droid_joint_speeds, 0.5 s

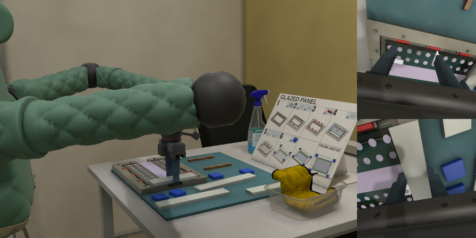R joints 100 29 -105 119 -87 77 -100, 614 16 48, 0 0 -100, 14 -99 0, 39. L joints 102 52 -103 118 95 -84 -108, 676 212 94, 0 0 -100, 12 -99 0, 70. Torso joints 490. Camera 233 -1225 476, 31 94 -18, 95 -32 -3

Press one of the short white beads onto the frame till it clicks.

[-0.01, -0.01, -0.03, -0.01, -0.02, -0.03, 0.00, 0.72, 0.00, 0.00, 0.00, -0.01, 0.00, 0.00, 0.00, 0.36, -0.001]
